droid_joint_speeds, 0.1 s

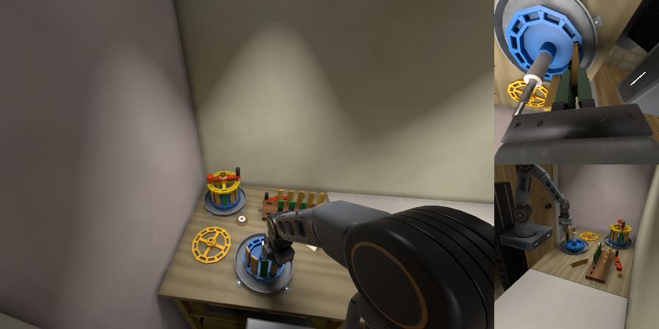R joints -23 6 137 0 36 -98, 337 118 160, 0 0 -100, -86 -51 0, 8. Torso joints 545. Base. Camera 27 177 769, 80 10 -59, 12 -99 0

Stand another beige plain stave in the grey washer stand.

[0.00, 0.18, 0.01, 0.00, -0.20, 0.00, 1.00, 0.000, 0.000, 0.000, 0.00]
